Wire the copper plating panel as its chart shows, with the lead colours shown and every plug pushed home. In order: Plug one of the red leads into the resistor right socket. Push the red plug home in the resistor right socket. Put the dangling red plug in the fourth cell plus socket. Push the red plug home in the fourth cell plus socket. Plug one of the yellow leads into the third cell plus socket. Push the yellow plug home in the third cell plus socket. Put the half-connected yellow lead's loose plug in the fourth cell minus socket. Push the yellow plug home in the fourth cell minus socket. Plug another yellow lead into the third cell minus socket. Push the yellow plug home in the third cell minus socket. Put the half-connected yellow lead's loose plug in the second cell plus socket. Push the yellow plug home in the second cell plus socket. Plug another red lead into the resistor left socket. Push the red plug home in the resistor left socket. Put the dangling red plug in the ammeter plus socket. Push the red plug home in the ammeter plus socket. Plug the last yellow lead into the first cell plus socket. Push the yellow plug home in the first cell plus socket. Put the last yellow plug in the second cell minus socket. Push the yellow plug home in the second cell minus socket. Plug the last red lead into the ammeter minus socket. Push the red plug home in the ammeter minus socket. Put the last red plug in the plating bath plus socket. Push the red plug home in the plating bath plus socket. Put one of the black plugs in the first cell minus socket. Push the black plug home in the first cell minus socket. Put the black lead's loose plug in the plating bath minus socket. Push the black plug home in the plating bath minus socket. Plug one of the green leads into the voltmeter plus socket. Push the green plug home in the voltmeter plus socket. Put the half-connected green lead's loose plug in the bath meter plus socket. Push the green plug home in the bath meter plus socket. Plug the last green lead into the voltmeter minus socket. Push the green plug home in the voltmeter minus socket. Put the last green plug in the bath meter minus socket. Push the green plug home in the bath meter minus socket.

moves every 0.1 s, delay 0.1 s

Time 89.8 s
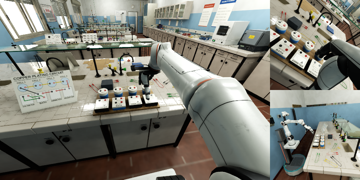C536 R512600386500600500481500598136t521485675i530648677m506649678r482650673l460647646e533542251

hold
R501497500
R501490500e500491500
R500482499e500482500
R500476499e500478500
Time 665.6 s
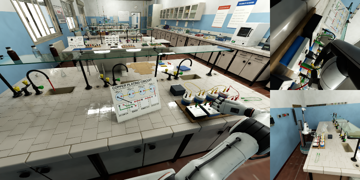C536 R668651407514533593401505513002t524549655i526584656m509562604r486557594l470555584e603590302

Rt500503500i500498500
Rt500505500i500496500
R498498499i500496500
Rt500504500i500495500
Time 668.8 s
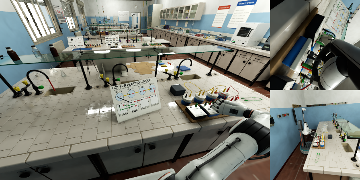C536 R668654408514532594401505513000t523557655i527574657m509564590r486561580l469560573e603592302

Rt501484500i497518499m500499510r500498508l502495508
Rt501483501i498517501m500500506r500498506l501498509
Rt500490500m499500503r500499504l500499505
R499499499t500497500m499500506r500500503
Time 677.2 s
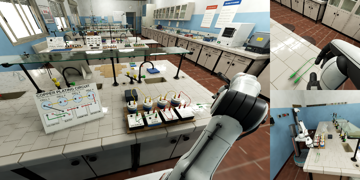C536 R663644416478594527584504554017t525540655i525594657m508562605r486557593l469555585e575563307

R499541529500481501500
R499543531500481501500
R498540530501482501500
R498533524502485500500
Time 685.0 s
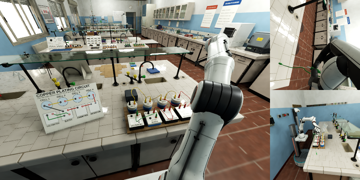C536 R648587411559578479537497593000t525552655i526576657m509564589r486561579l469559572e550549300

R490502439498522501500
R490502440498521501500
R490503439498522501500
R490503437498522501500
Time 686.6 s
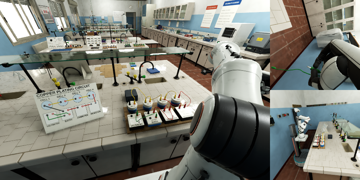C536 R637590342526577442592497538000t525552655i526576657m509564589r486561579l469559572e536541274

B500502500
Rm500500501r500500501l500500501 B500507500
B500515500
B500524500
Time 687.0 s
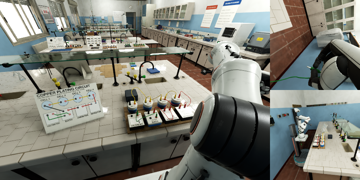C536 R637590342526577442592498538000t525551655i526576657m509564589r486561580l469559573e535541274

B500532500
B501538501
B501544501
B501551500
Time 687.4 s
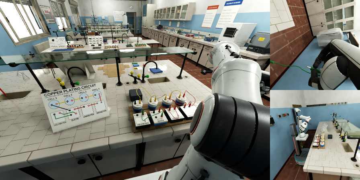C536 R637590342526577442592498538000t525551655i526576657m509564590r486561580l468560573e533541274

R499499499 B500557500
B500561501
B500564501
B501567500
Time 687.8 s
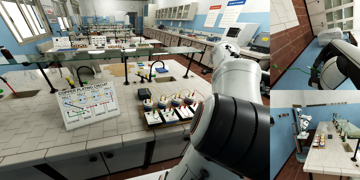C536 R637590342526577442592498538000t525551655i526576657m509564590r486561580l468560573e533541274

B501570500
B501570501
B501571501
B501569501
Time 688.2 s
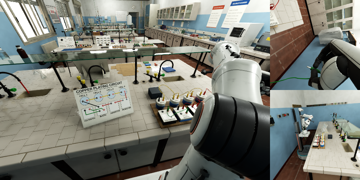C536 R637590342526577442592497538000t525551655i526576657m509564590r486561580l468560573e533541274

B501568501
B501565500
B500561500
B500556501
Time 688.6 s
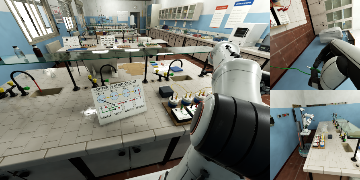C536 R637590342526577442592497538000t525551655i526576657m509564590r486561580l468560573e533541274

B500551501
B501545500
B501539500
B500532500
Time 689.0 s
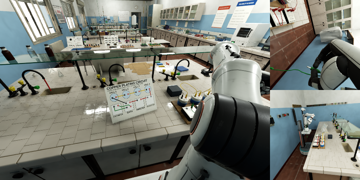C536 R637590342526577442592497538000t525551655i526576657m509564590r486561580l468560573e534541274

B500524500
B500516500
B500508500
hold
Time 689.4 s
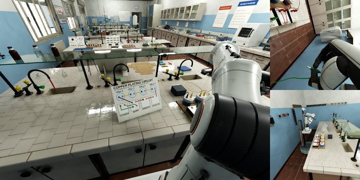C536 R637590342526577442592497538000t525551655i526576657m509564590r486561580l468560573e537541274

hold
hold
hold
hold
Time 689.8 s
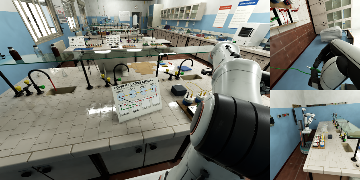C536 R637590342526577442592497538000t525551655i526576657m509564590r486561580l468560573e536541275

hold
hold
hold
hold
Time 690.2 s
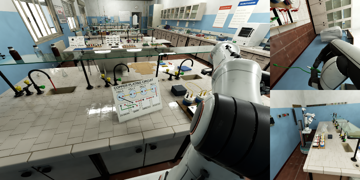C536 R637590342526577442592497538000t525551655i526576657m509564590r486561580l468560573e536541275

hold
hold
R498508499504503501500
R497518498509507502500
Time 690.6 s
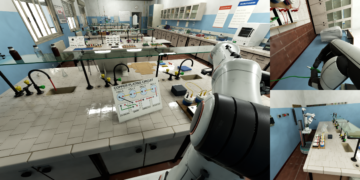C536 R637591342524579444593497536000t525551655i526576657m509564590r486561580l468560573e536541274

R497527499513509503500
R498532501516511503500t500505498i501495497
R499539502518514503500t500506498i501494497
R499542504520516504500t500507497i501493496r499500499
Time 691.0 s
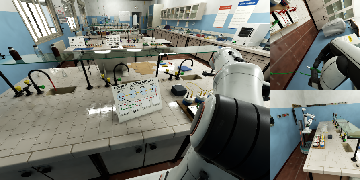C536 R636604343514589457597496522000t525551655i527576657m509564590r486561580l468560573e536541274

R500542505521518506500t500508497l501500499
R500537506520520507500t501509496i502492495m500500499r500501499
R500528508519523509500i502491495
R500518509517526512500
